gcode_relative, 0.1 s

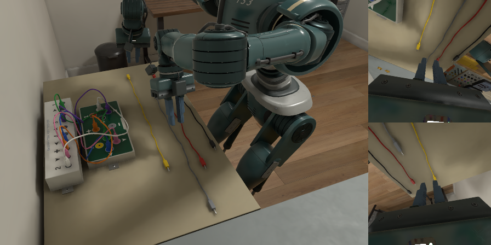R 371 -240 129, 3 -33 -94, 99 -14 8, 18. L 337 129 116, 4 34 -94, -98 -19 -11, 18. Base. Camera 540 736 634, -27 -72 -64, -94 35 -1

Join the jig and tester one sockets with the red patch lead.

T1 G91 G1 X-16.6 Y-9.0 Z-6.8 A-3.6 B1.0 C1.3 S17.8
T2 G91 G1 X-8.6 Y12.6 Z-4.7 A3.8 B1.2 C-1.3 S17.8
